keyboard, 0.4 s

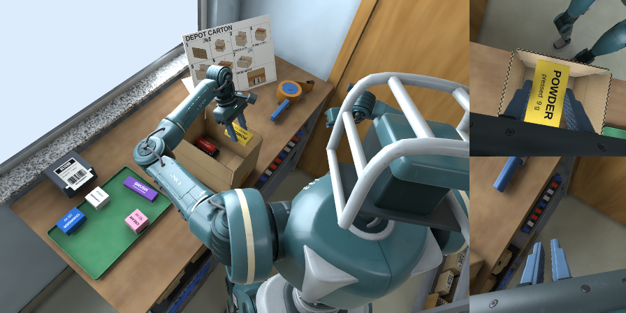R 415 818 719, -4 92 39, 99 -2 14, 12. L 83 804 648, 36 90 -25, -57 0 -82, 45. Base. Camera 1038, 7 82 57, 100 -9 0

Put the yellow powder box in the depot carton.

L> f75 x8
